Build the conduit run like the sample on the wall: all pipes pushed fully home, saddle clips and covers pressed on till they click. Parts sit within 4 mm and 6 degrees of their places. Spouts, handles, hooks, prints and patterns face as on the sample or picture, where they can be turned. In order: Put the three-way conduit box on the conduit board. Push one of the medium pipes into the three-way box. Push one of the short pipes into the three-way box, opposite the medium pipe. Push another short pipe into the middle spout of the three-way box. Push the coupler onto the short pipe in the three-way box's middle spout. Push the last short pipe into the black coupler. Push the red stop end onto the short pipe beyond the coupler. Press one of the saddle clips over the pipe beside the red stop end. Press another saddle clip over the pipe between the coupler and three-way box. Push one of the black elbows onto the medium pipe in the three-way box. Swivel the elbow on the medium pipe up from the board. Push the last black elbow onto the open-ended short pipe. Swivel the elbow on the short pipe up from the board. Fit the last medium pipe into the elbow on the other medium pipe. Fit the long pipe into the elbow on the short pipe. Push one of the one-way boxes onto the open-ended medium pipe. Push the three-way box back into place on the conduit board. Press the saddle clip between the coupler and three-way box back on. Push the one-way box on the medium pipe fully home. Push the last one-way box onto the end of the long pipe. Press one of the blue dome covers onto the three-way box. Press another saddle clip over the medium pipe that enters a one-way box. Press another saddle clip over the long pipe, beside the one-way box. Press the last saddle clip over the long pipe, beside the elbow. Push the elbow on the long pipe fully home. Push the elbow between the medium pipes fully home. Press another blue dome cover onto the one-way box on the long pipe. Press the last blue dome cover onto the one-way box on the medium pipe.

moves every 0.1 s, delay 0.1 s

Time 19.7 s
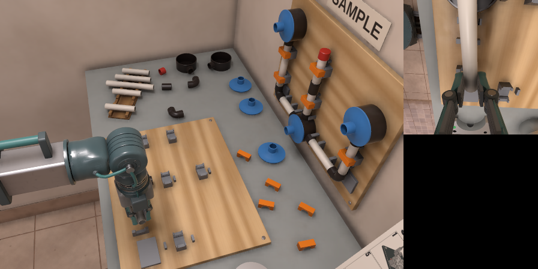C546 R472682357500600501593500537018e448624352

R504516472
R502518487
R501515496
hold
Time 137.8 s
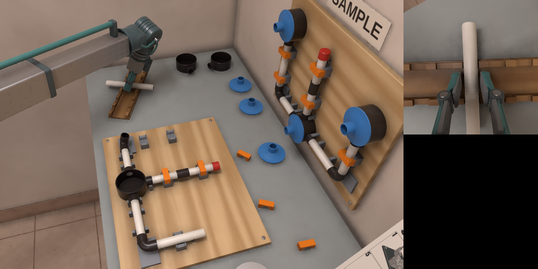C546 R443695499462593505512500599028e449640477

hold
hold
hold
hold
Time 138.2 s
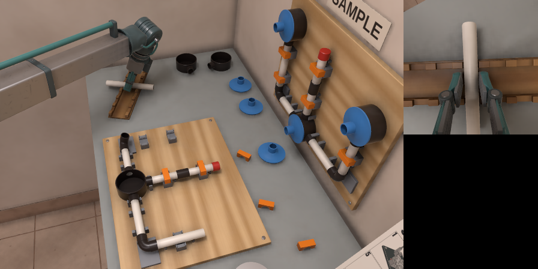C546 R443695499462593505512500599020e449640477

hold
hold
hold
R500492500
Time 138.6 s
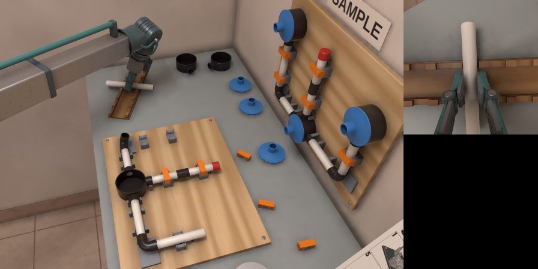C546 R443695499462593505512500599018e449640477

R500484499
R502476492501499496500
R503473482502498491500
R507470464504495481500
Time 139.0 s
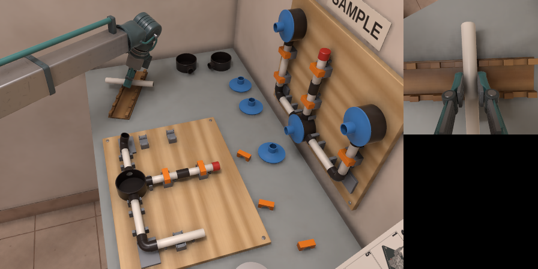C546 R443690498464593505512499599018e449637476

R510468447506492472500
R513467431507490464500
R514467422507488459500
R515467418505488457500
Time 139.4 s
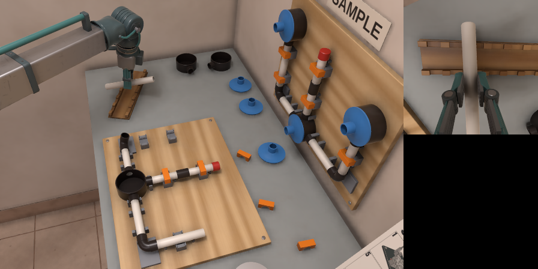C546 R446680482492599510502490599018e438625460

R516467416504488455500
R516466416502488455500
R516467416501489455500
R514470421499490457500
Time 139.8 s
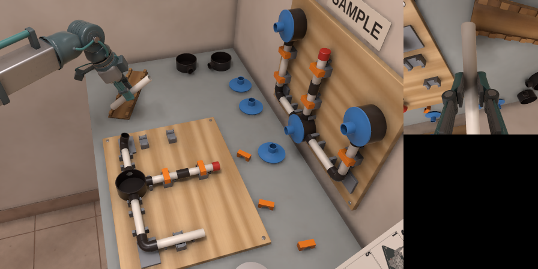C546 R452670455537591518483488598018e418618429

R513476429498492460500
R509485445498494469500
R506494462498496478500
R503499480499497488500
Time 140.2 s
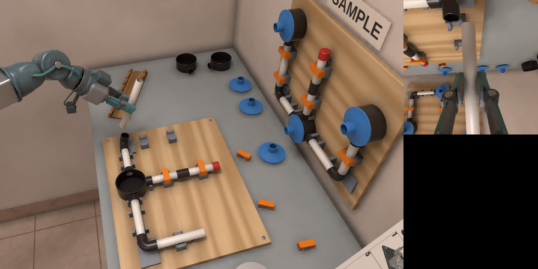C546 R456663433569569522471498596018e402622404

R502501491
hold
hold
hold
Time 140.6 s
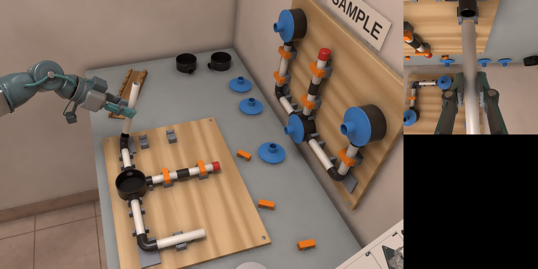C546 R457663430573564523469501595018e399625398

R500503500500501500500
R499505500500502500500
R498508500
R498509500
R498508499
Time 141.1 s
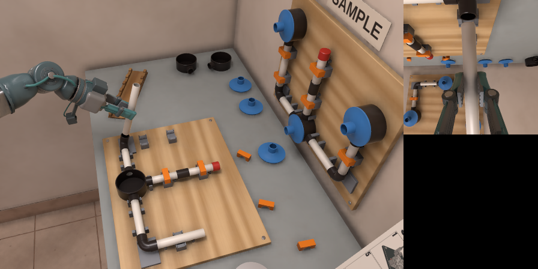C546 R457664430574564522471501596018e399626399

R498506499
R498504500
R498505500
R498507500
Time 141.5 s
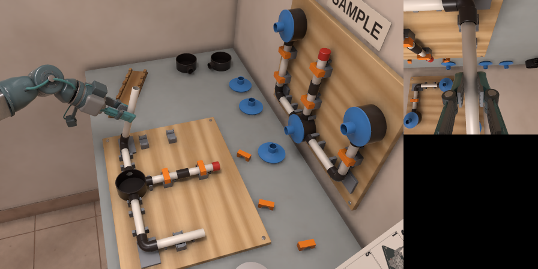C546 R456666430574564522471501596018e398628398

R497508499
R497507499
hold
R499505499500500501500
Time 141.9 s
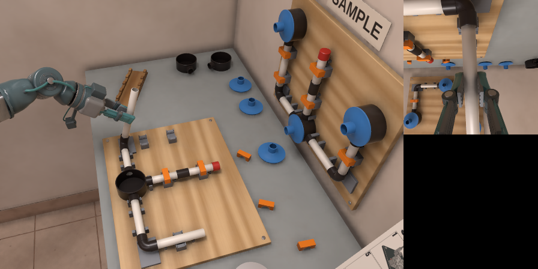C546 R456668430574563522471500596018e397629398

hold
hold
hold
R498506500499500501500
R497509500498500500500
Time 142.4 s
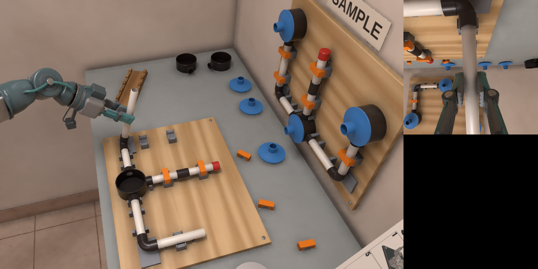C546 R455668429574563523471500596018e397629398

R497511501497500500500
R496513501496499500500
R497513501
R497513500497499501500
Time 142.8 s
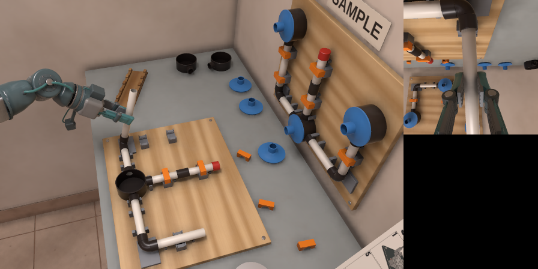C546 R455669430575563522470502595018e396631399

hold
R499509499498500501500
hold
hold
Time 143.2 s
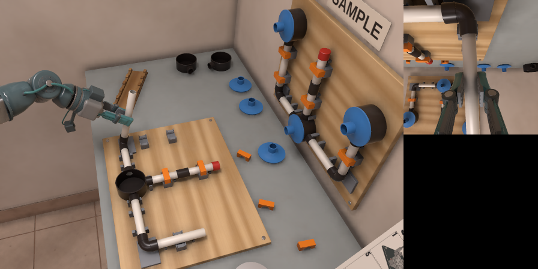C546 R454670430575563522469504595018e396632399

R500508499
hold
R501506498500501502500
R502503498501502502500
R506502497502502506500
R512502498502502513500
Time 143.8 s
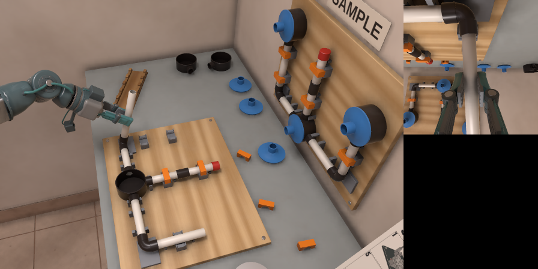C546 R454670430575563521469504595018e396632399

R519504500500502523500
R526509503496502531500
R530515506492502538500
R532521508490501543500
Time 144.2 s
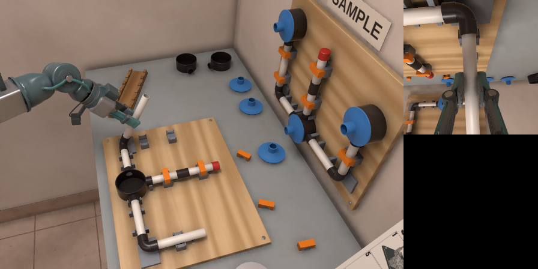C546 R460672430557580518472498596018e407626401

R530526508488501546500
R527531507487501547500
R522534506487500545500
R517534505487499542500
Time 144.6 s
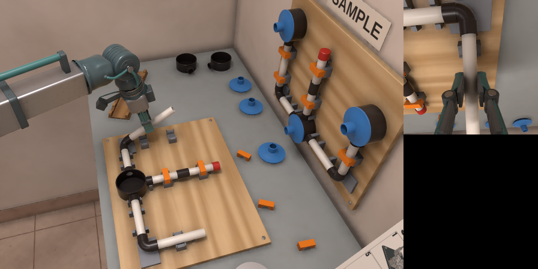C546 R469681433512599505474499597018e439623412

R511531504489498536500
R507525503491498529500
R503519502494498521500
R501513501496499514500
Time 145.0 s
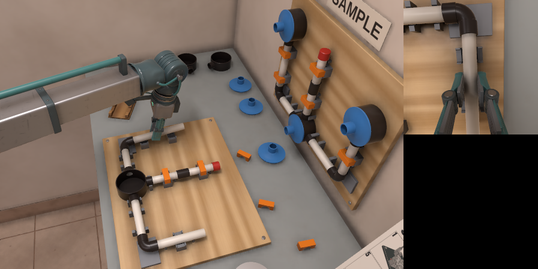C546 R473690434473596492472501596018e467632423

R500508501498499508500
hold
hold
hold
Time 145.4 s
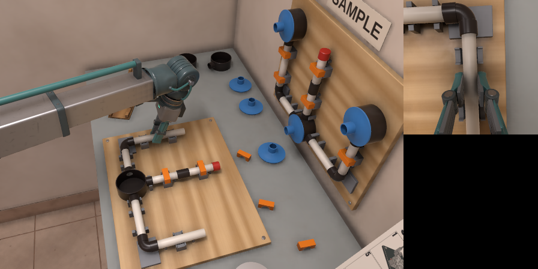C546 R473693434464593489471500596018e474637426

R500501500
hold
R500501500500500500510
hold
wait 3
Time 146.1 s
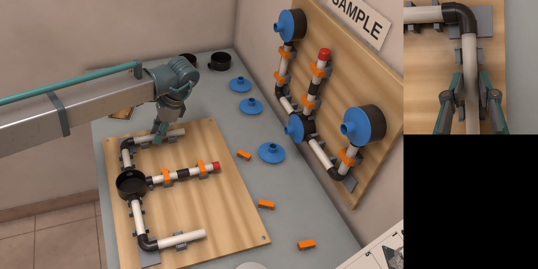C546 R473693434464593489471500596028e474638426

hold
R500495500
R500487500
R500479502
R501474506501499499500
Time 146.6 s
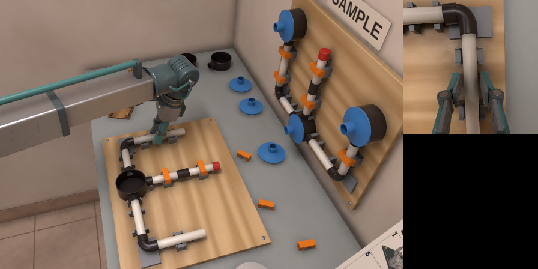C546 R473692434464593489471500596028e474636426

R504475518504496498500
R508480537509491495500
R512488557513486492540
R515493574517482490540
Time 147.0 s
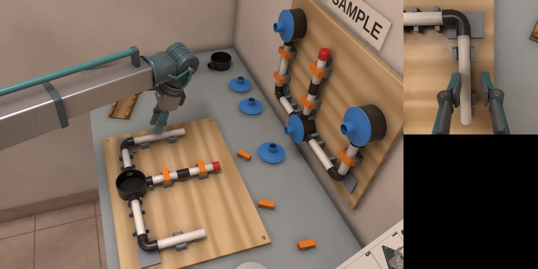C546 R474684439466594491468498595028e473629429

R517496585518480488540
R517498589519478486540
R517500591518478485540
R518500590518477484540
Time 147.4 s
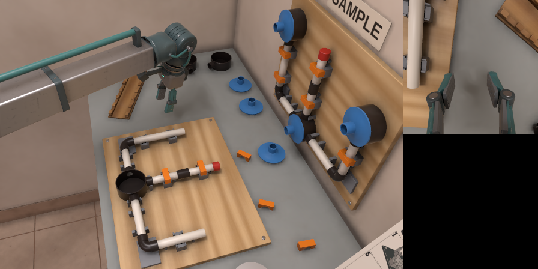C546 R479682464478597503448485584055e472626446

R518500591517477483527
R518500590516477482500
R518501591515477481500
R518501591515478480500
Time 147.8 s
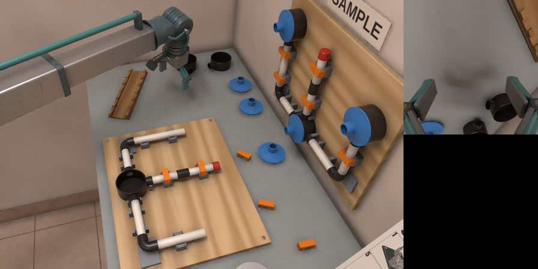C546 R484682493492598518426482565096e471625465

R518502588514479480500
R516504583512480480500
R514507569509483483500
R510510551507488487500
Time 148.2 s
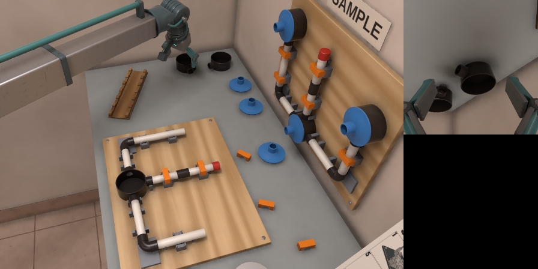C546 R489682521507594533410491543096e469628484

R507510531504493492500
hold
R501503506501498498500
hold
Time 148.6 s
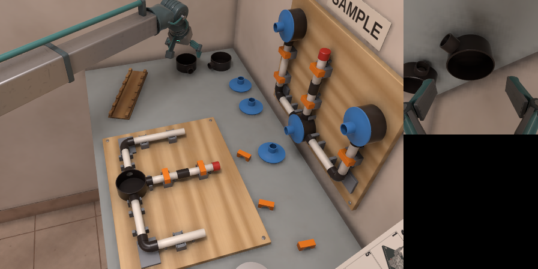C546 R491685535513591539405500532096e468632493

hold
hold
R500506500
R500513500
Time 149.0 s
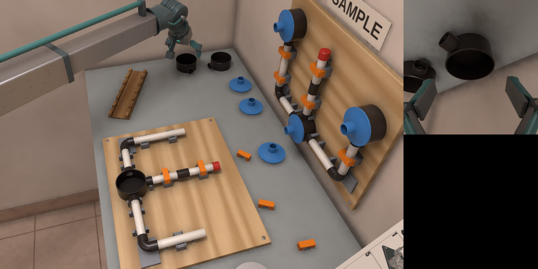C546 R491685535513591540405500531096e468632493

R500523500500501500500
R501529500
R500528499
R500522499
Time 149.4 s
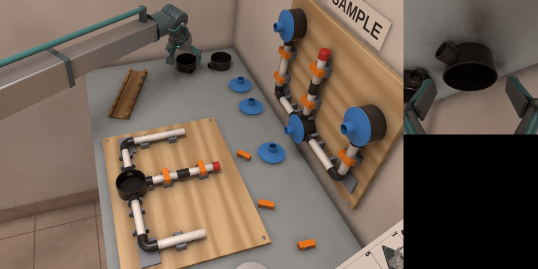C546 R491692535514591540405500532096e468637493

R500513499
hold
hold
R500500500500500500472
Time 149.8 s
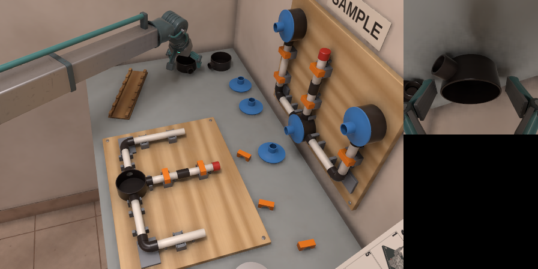C546 R491697535514591540405500532096e468642493

hold
hold
hold
hold
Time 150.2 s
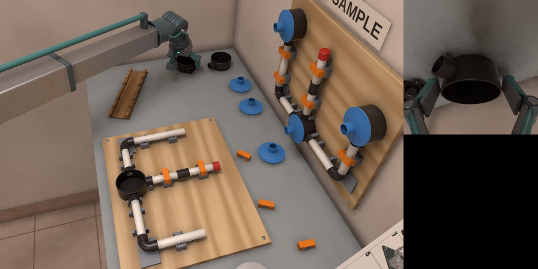C546 R491697535514591540405500532082e468642493

hold
hold
hold
R500492500
R500484498500501500500
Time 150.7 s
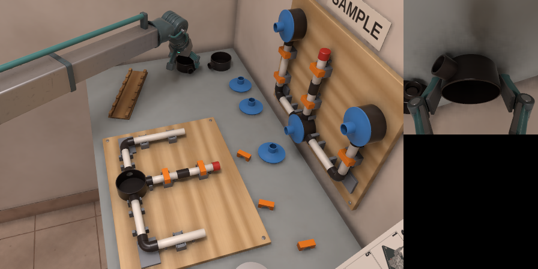C546 R491697535514591540405500532078e468642493

R502471486500504501500
R505463470499508502500
R509465449498513503500
R512472432497517504500
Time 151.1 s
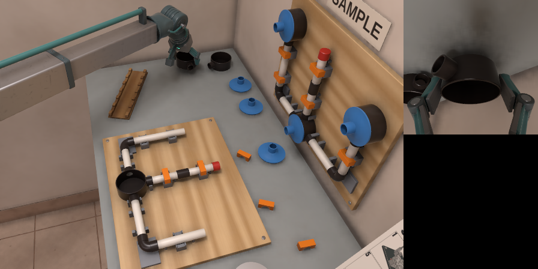C546 R492690532514591539407500536078e468636490

R513485421496520504500
R514493417496521504500
R514497416496522503500
R514499415496522503500
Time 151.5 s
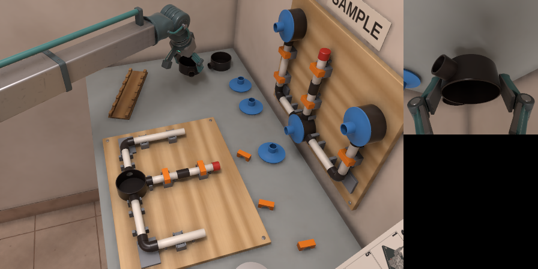C546 R496683509518593533416497553078e469629472

R515499414496523503500
R514500415496523502500
R515500415497523501500
R514500415497522501500
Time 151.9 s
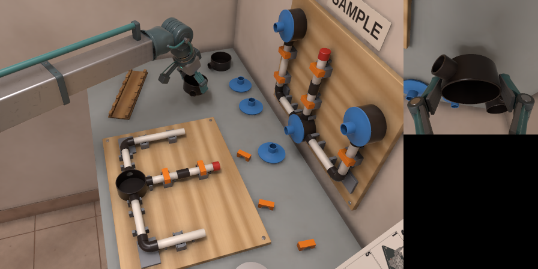C546 R501682482522595524432497573078e471627451

R514500415497522500500
R514500414497523500500
R514500415498523500500
R514500415498523499500
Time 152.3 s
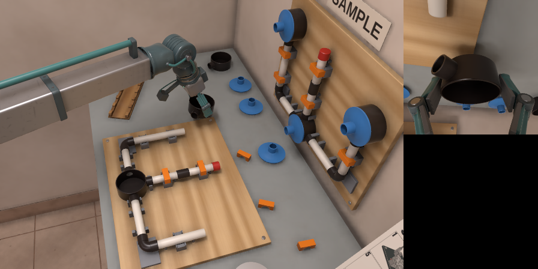C546 R506682455526595515452499587078e472627431

R514500415498523498500
R514500415498523498500
R514500415499522497500
R515500415499522497500
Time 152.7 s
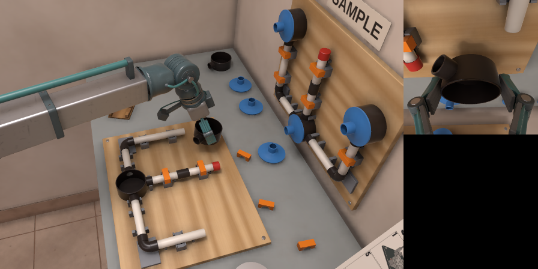C546 R512682428530595506475501597078e473627410

R514500415499522496500
R514499415499523496500
R514500415499523496500
R514500415500522495500
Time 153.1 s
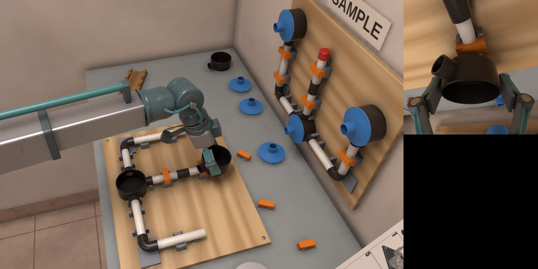C546 R517682400534594498500502600078e475628390

R514502417500521495500
R513504421500520494500
R510508435500517495500
R507512451500513496500
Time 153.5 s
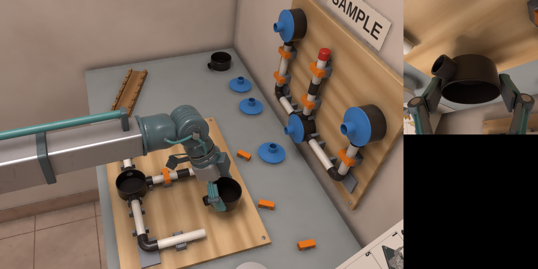C546 R522683374538592490524501597078e477629371

R504517472
R502518487
R501514496
hold
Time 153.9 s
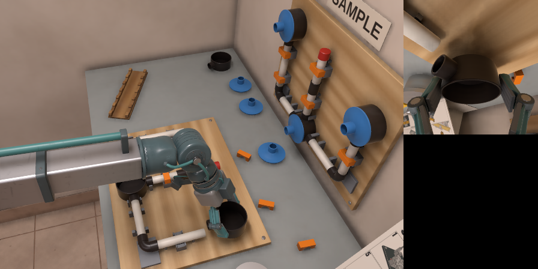C546 R524687361540591486535500594078e478634362

R500503500
hold
hold
R500503500500501500500
R500506500
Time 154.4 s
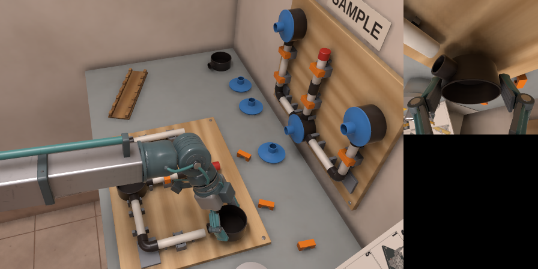C546 R524690361540591485535500594078e478635362

R500509500
R499509500
R498507500
R497505499
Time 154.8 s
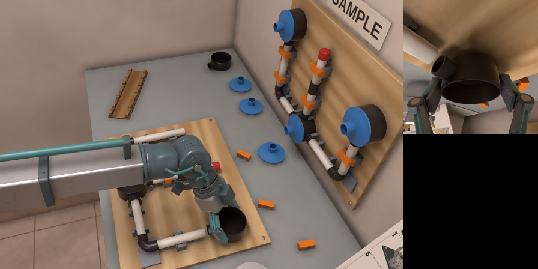C546 R524692361539591485536500593078e478637362

R496503499
R496501499
R496500499
R495500499
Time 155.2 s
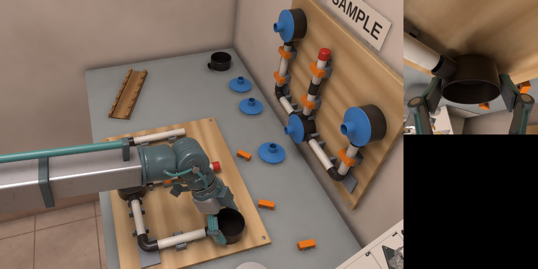C546 R523693361539591485535500593078e477638362

R494500498
R493500498
R494498498500500498500
R496495499501500497500
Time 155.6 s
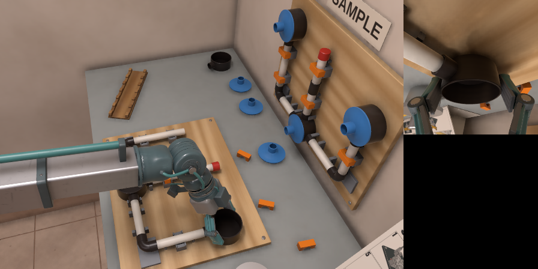C546 R521693360539591485535500594078e475638361

R498493500501500496500
R498489500502500495500
R497481499503500490500
R495469499505500483500
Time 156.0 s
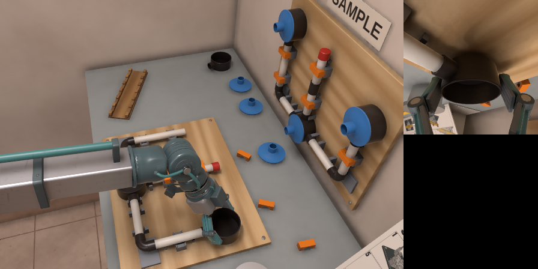C546 R521691360543589486535498594078e472638360

R489455497507500474500
R483443496508500467500
R476439494507501462500
R470440493506502460500
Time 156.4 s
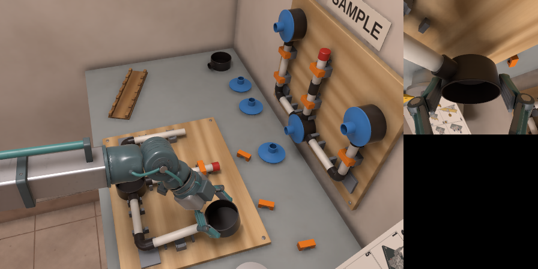C546 R518680359562578492533483593078e459633356

R467447493505503462500
R465454493504504465500
R465461493504504469500
R465467493504504471500
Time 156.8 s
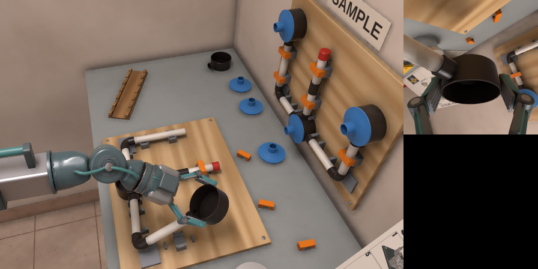C546 R509662356588546493525465590078e435633352

R465473492504504473500
R463476490505505473500
R460479489505506473500
R460482488506506474500
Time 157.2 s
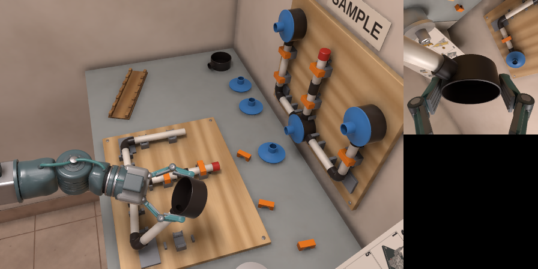C546 R498652353598518490517454587078e419638350

R465487490505505477500
R473493493504504483500
R483500496
R490504498
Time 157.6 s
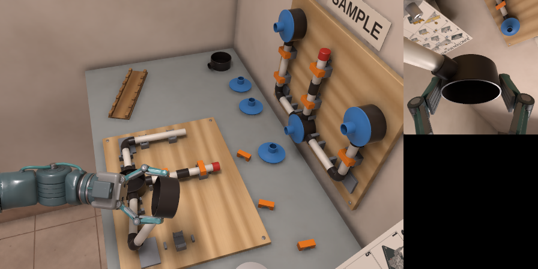C546 R487647349599492485509446584078e409645349

hold
hold
hold
R499504501
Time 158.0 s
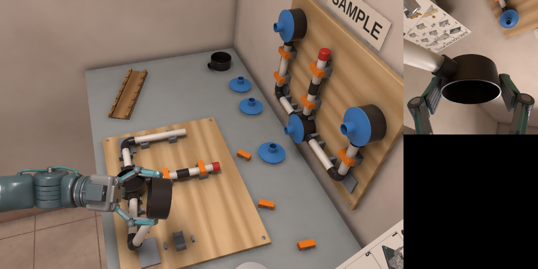C546 R485647349598488484507445583078e407647349

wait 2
R499506500
R498508499
R498511499
R497512499502500501500
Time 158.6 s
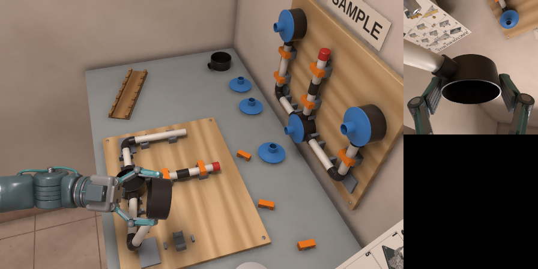C546 R485648349598489484507445583078e407647349

R497513499
R497513499
hold
hold
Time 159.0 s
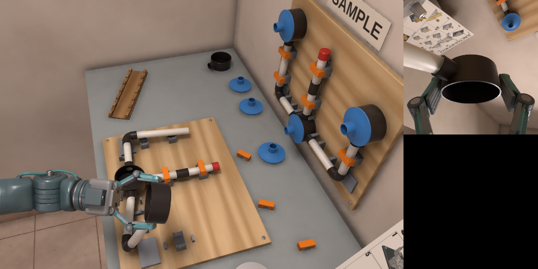C546 R484651348598490484508444582079e406649348

hold
hold
R500505500
R499507500
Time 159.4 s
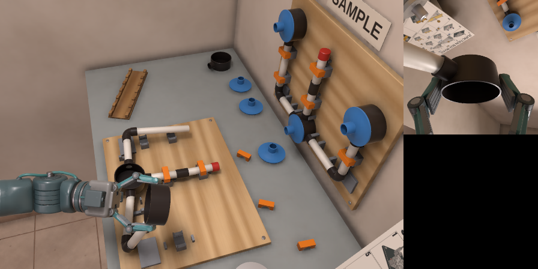C546 R484652348598490484508444582078e406649348

hold
hold
hold
R500503501
